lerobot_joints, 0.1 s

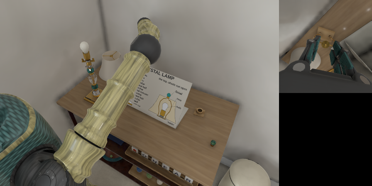R joints 112 2 44 55 136 71 92, 953 31 182, 0 0 -100, -83 -55 0, 40. Torso joints 561. Base. Camera 30 -544 943, 58 40 -71, 54 -84 -3
{"j1.pos": 112.3, "j2.pos": 2.3, "j3.pos": 44.1, "j4.pos": 55.2, "j5.pos": 136.4, "j6.pos": 71.5, "j7.pos": 91.8, "grip.pos": 36, "t1.pos": 561.0, "forward.pos": 0.0, "left.pos": 0.0, "turn_left.pos": 0.0}

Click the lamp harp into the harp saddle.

{"j1.pos": 111.3, "j2.pos": 2.1, "j3.pos": 43.8, "j4.pos": 55.4, "j5.pos": 136.0, "j6.pos": 70.3, "j7.pos": 92.6, "grip.pos": 36, "t1.pos": 561.1, "forward.pos": 0.0, "left.pos": 0.1, "turn_left.pos": 0.0}
